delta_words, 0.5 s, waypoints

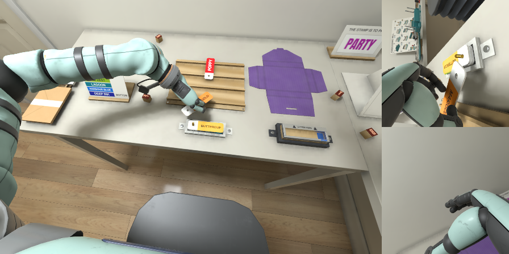R 196 107 282, -62 42 67, 72 -3 69, 81, tips 13 -10 103, 18 89 104, 3 90 105. L 12 412 288, 44 84 32, -62 3 78, 16, tips 14 -19 91, 14 -58 92, 5 -37 58. Base. Camera 458, -3 90 44, 100 3 0

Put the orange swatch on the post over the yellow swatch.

R up 1 near 1 tipaway 0 L right 20 down 2 near 56 cw 37 close 3t500500500i500503499m500500501 B500500500
